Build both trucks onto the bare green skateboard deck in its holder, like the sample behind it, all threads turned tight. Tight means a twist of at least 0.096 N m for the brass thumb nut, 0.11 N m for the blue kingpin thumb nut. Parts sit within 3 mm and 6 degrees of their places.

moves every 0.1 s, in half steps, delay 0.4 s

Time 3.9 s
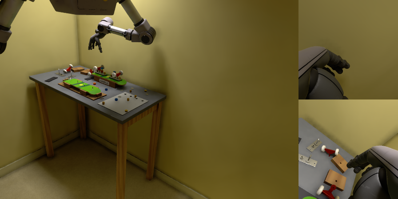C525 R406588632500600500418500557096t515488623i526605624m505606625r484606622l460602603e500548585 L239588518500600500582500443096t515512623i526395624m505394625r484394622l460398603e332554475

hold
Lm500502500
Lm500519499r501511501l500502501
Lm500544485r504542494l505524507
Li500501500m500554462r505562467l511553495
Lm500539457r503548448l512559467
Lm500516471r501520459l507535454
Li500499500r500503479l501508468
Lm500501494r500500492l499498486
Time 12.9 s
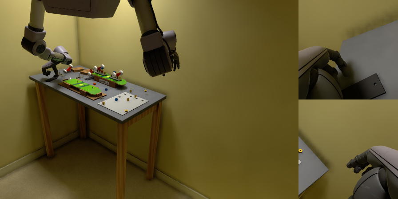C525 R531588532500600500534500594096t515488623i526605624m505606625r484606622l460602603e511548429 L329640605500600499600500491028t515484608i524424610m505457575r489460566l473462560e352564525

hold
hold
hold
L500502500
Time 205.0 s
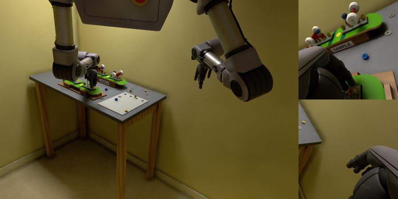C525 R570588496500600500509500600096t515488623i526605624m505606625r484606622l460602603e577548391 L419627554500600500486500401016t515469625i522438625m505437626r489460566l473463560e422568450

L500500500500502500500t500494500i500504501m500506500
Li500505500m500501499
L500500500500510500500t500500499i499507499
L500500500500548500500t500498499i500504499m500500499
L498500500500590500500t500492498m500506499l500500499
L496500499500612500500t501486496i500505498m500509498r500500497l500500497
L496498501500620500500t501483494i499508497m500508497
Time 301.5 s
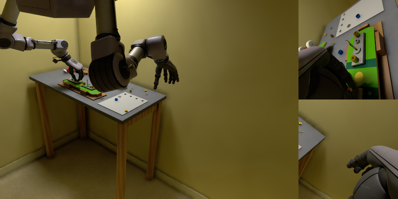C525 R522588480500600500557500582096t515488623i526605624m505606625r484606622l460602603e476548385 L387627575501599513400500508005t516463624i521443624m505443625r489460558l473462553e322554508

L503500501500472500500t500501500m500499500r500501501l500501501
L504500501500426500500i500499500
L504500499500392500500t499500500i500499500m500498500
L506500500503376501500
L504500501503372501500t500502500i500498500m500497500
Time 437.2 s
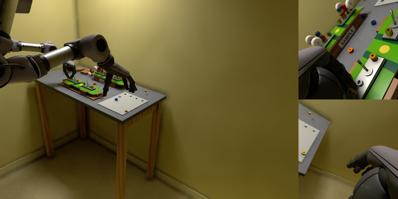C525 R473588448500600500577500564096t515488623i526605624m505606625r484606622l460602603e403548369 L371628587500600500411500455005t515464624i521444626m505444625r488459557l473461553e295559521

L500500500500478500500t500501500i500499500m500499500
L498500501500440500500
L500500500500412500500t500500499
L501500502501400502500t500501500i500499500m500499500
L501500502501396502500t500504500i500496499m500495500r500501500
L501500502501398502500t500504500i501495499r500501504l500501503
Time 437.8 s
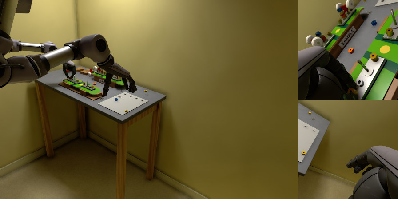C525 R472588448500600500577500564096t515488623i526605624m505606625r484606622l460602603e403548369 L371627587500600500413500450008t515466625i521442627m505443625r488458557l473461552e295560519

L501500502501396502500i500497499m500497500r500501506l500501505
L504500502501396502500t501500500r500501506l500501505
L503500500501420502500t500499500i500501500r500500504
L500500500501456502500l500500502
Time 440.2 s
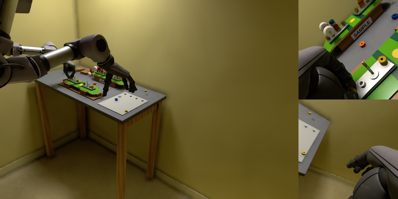C525 R472588448500600500577500564096t515488623i526605624m505606625r484606622l460602603e403548369 L371628587499600501422500438004t517463624i521442626m505446624r489460561l473462555e299562513

hold
Lt497482493r500499499l500499498
hold
hold
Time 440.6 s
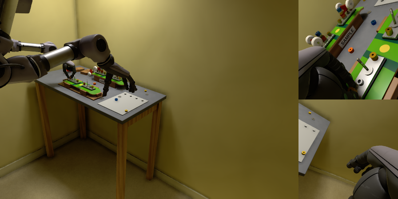C525 R473588448500600500577500564096t515488623i526605624m505606625r484606622l460602603e403548369 L371628587500600500411500454004t517463624i521442626m505446624r488459557l473462553e294559520

Lt496484494i499513495m500505497r500499499l500499500
Lt498493498i500506498m500502499r500499500
Lt500501500i500499500m500499500r500501500l500501500
Lr500501501l500501500
Lm500499500
Lt499500500i500500499m500499500
Lt500502500i500499500m500498500
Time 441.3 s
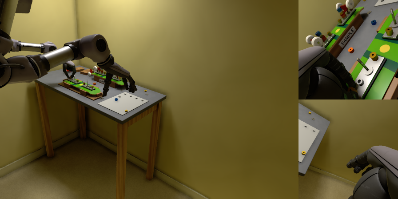C525 R473588448500600500577500564096t515488623i526605624m505606625r484606622l460602603e403548369 L371628587500600500411500454004t517463624i521442626m505446624r488457556l472460551e294559521

Lt499505500i500495500m500493500r500500501l500500501
Lt498506500m500492501r500501505l500501504
Lt498503500i500498500r500502506l500501505
Lm500498501r500501506l500501505
Lm500501500r500500504l500501504
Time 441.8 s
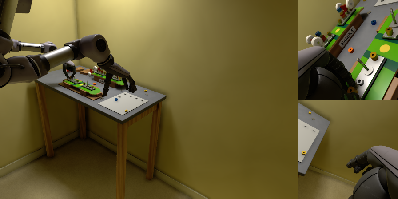C525 R473588448500600500577500564096t515488623i526605624m505606625r484606622l460602603e403548369 L371628587500600500411500454012t517467625i522438626m505441624r488458557l472461551e294559521

Lm500501500r500500503l500501503
hold
Ll500500501
hold
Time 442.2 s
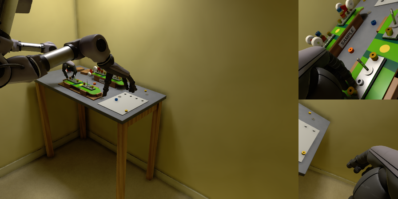C525 R473588448500600500577500564096t515488623i526605624m505606625r484606622l460602603e403548369 L371628587500600500411500454019t516470625i522436626m505436626r489460564l473462557e294559521

Li500501500
Lt500499500i500502500m500501500
hold
L500500500500496500500
L502500499500466500500
L503502498500424500500
L505502497500394500500
L504500499500382500500
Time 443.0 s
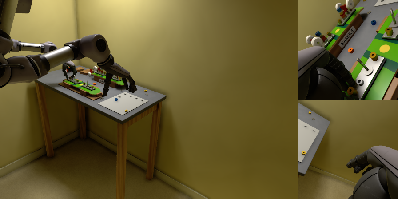C525 R473588448500600500577500564096t515488623i526605624m505606625r484606622l460602603e403548369 L371628587500600500411500454016t516469625i522438626m505438625r489460566l473463559e294559521

L504498502501380502500
L503500500501384502500
L503498500503412500500
L501498502503458500500
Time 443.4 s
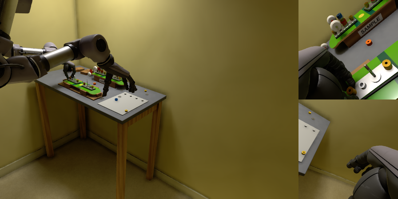C525 R472588448500600500577500564096t515488623i526605624m505606625r484606622l460602603e403548369 L372628587500600499448499415016t516469625i522438626m505438625r489460566l473463559e302563510

hold
hold
Lt499499500i500503500m500501500
Lt499496500i499506500m500505500
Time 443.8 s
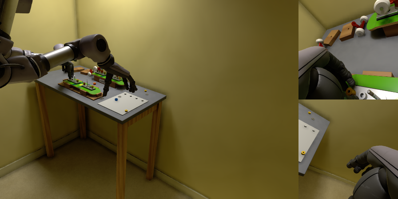C525 R473588448500600500577500564096t515488623i526605624m505606625r484606622l460602603e403548369 L372627587501600500513500401016t516469625i522438626m505438625r489460566l473463559e320568502

L500502500t500495500i499507500m500505500
Lt500495500i499507499m500506500
Lt500499500i500502499m500506500
Lt501495498i500505498m500502498
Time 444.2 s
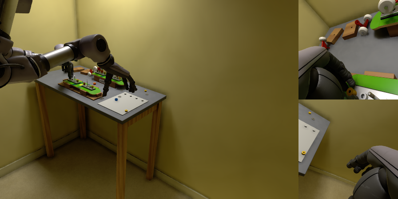C525 R473588448500600500577500564096t515488623i526605624m505606625r484606622l460602603e403548369 L372628587500600500515500401014t515468625i522440626m505438626r489460566l473463559e321568502

Lt501489496i499507497m500503497r500500498l500500498
Lt502486496i499508498m500504497r500500497
Lt501489497i499507498r500500497l500500497
Lr500500497
Lr500500497l500500498
Lt502490497r500500497l500500498
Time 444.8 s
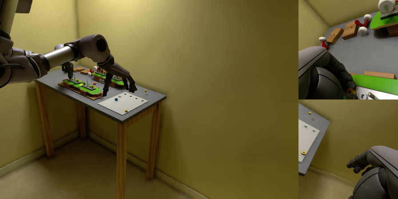C525 R473588448500600500577500564096t515488623i526605624m505606625r484606622l460602603e403548369 L372628587500600500515500401007t515465624i521444626m505443625r489460565l473463559e322568502

hold
Lr500499497l500499498
hold
hold
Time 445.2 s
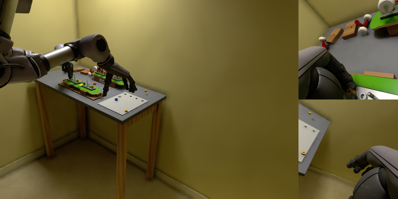C525 R473588448500600500577500564096t515488623i526605624m505606625r484606622l460602603e403548369 L372628587500600500515500401006t514465624i521444626m505443625r489460560l473463555e322568502

Lt502487496i499508497m500505498r500499499l500499498
Lt503479492i499512495m500509496r500498499
Lt504475489i499515494m500511494l500499499
Lt504474489m500512494l500499499
hold
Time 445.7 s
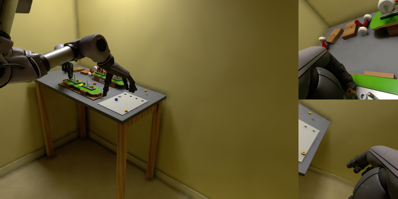C525 R473588448500600500577500564096t515488623i526605624m505606625r484606622l460602603e403548369 L372628587500600500515500401006t515465624i521444626m505443625r488459557l473461553e322568502

L500500500i499515494
L499502498
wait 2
L500502500498502501500t505471487i499517493m500513493
L500502500498508501500t506468485i498518492m500515492
L499502498500516500500t506465482i498520490m500516491
L499502498500522500500i498520491
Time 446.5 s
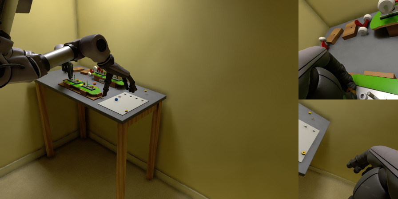C525 R473588448500600500577500564096t515488623i526605624m505606625r484606622l460602603e403548369 L372628587500600500514500401004t514464624i521445626m505444625r488457556l472460551e322568501

L499502498500524500500
L500502500500524500500
L500502500500524500500
L502502499500522500500
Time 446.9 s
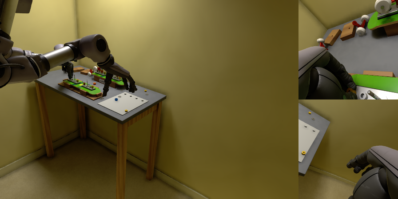C525 R473588448500600500577500564096t515488623i526605624m505606625r484606622l460602603e403548369 L372628587500600500507500400004t515463624i521445626m505444625r488457556l472460551e319567501

L502502499500522500500
L502502499499524498500t503467483i498522490m500515492
L500502500499524498500
L500502500499524498500
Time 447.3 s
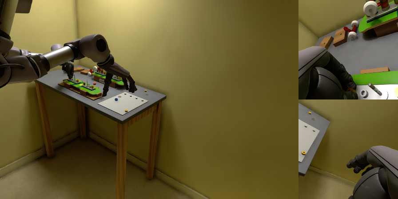C525 R472588448500600500577500564096t515488623i526605624m505606625r484606622l460602603e403548369 L372628587499600500492500400004t516463624i521444626m505445625r488457556l472460551e316567502

L502502499498522501500
L502502499498514501500
L502502499500506500500t500467483i498523489
hold
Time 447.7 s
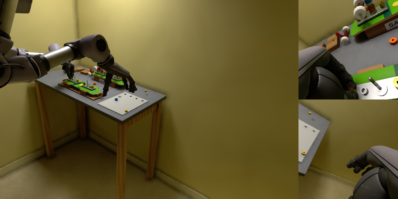C525 R472588448500600500577500564096t515488623i526605624m505606625r484606622l460602603e403548369 L372628587500600500477500403003t518463624i521444626m505445624r488457556l472460551e312566503

hold
L502502499499508498500t499467483m500513493
L502502499499516498500
L500502497500520500500
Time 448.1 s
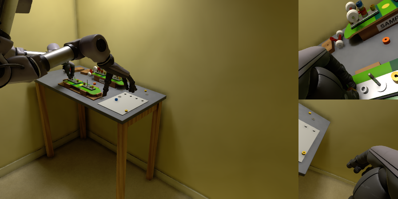C525 R472588448500600500577500564096t515488623i526605624m505606625r484606622l460602603e403548369 L372628587499600500467500406003t519463624i521444626m505446624r488457556l472460551e310566504

L500502497500520500500
L502502499498520501500t498467483
L500504500497520500500
L499504498499520498500
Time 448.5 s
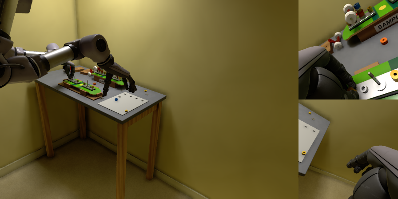C525 R472588448500600500577500564096t515488623i526605624m505606625r484606622l460602603e403548369 L372628587500600501460500408003t518463624i521444626m505446624r488457556l472460551e308565505

L499502498500520500500
Lt497467483
L502504499498506501500
hold
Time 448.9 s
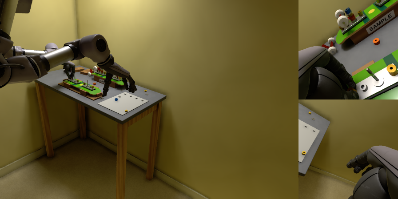C525 R472588448500600500577500564096t515488623i526605624m505606625r484606622l460602603e403548369 L372628587499600500449500414003t518463624i521444626m505446625r488457556l472460551e306565506

hold
L499504498499506498500
L499504498499514498500
L499504498498518501500
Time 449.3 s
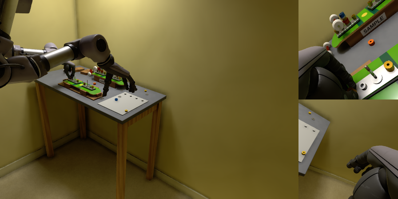C525 R473588448500600500577500564096t515488623i526605624m505606625r484606622l460602603e403548369 L372628587499600501442500418003t517463624i521444626m505446625r488457556l472460551e304564508

L499504498498518501500t497467483
L499504498498516501500
L499504498499516498500
hold
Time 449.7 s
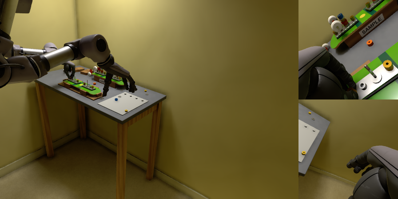C525 R472588448500600500577500564096t515488623i526605624m505606625r484606622l460602603e403548369 L372628587500600501437501422003t517463624i521444626m505446625r488457556l472460551e302563509

hold
hold
L500500500500500500500
Lt496467484
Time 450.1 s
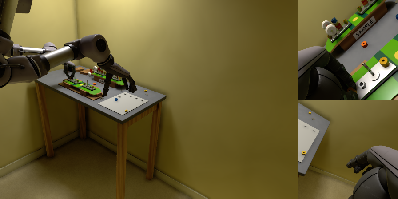C525 R473588448500600500577500564096t515488623i526605624m505606625r484606622l460602603e403548369 L372628586500600501430501429003t516463624i521444626m505445625r488457556l472460551e300563511

hold
hold
L500500500500500500500
Lt503467483
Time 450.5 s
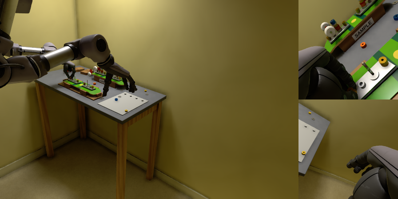C525 R473588448500600500577500564096t515488623i526605624m505606625r484606622l460602603e403548369 L372628586500600501429501430003t516463624i521444626m505445625r488457556l472460551e300562511

Lt515478488i498520491m500514492
Lt514482489i499513494m500516491
Lt513483489m500516491
Lm500516491
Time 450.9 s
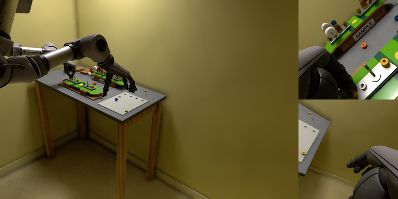C525 R473588448500600500577500564096t515488623i526605624m505606625r484606622l460602603e403548369 L373628587501600502429502429000t504449618i521452623m505446625r488457556l472460551e300563511

Lt510484489
Lt509490493i499508496m500512494r500501501l500500501
Lt505507500i500495500m500501498r500501505l500501504
Lt503521504i501485502m500492501r500501505l501503506
Lt502524506i502483502m500491502r500502507l501502506
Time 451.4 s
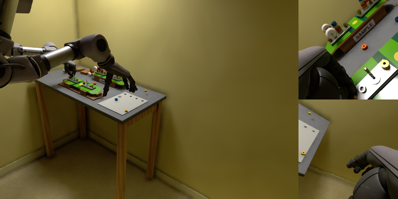C525 R473588448500600500577500564096t515488623i526605624m505606625r484606622l460602603e403548369 L373627587501600502429502429000t509448617i520454623m505443626r488457556l472460551e300563512

Lt503528508r500502506l500501505
Lt505530509m500498500
Lt506531510
Lt507529510m500501499
Lt507527508
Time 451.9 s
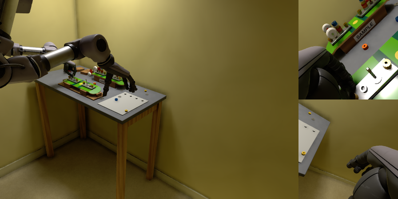C525 R473588448500600500577500564096t515488623i526605624m505606625r484606622l460602603e403548369 L373627588501600502429502430000t512453615i522440625m505436627r489460563l473463558e300563512

Lt508526507m500501499
Lt508527506
Lt508528506
L499504491500500500500t508530507
